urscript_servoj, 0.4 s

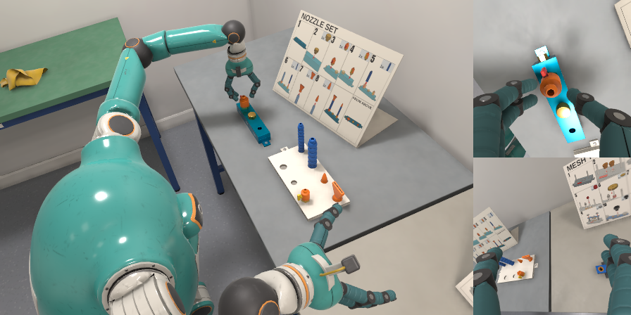R joints 25 79 51 139 -90 89 -26, 388 -320 329, 83 25 -50, 2 -91 -42, 126, tips 0 -75 146, 12 74 147, -12 74 147. L joints 74 92 -53 92 -82 91 -4, 472 460 90, 0 0 -100, 91 -40 0, 37, tips 0 28 146, 12 -27 147, -12 -27 146. Torso joints 448. Base. Camera 175 -558 885, 15 68 -72, 92 -36 -14
servoj([0.4374, 1.3833, 0.8914, 2.4230, -1.5672, 1.5465, -0.4516]) # right
rq_move(0) # right
set_thumb([0.000, -0.075, 0.146]) # right
set_index([0.012, 0.074, 0.147]) # right
set_middle([-0.012, 0.074, 0.147]) # right
servoj([1.2943, 1.6055, -0.9196, 1.6007, -1.4356, 1.5865, -0.0714]) # left
rq_move(180) # left
set_thumb([0.000, 0.028, 0.146]) # left
set_index([0.012, -0.027, 0.147]) # left
set_middle([-0.012, -0.027, 0.146]) # left
set_torso([0.448])
set_base([0.000, 0.000, 0.0000])

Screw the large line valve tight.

servoj([0.4392, 1.3850, 0.8940, 2.4219, -1.5651, 1.5474, -0.4512]) # right
servoj([1.3072, 1.6096, -0.9338, 1.5989, -1.4321, 1.5812, 0.7813]) # left
rq_move(179) # left
set_middle([-0.012, -0.026, 0.146]) # left
set_base([0.000, 0.000, 0.0001])
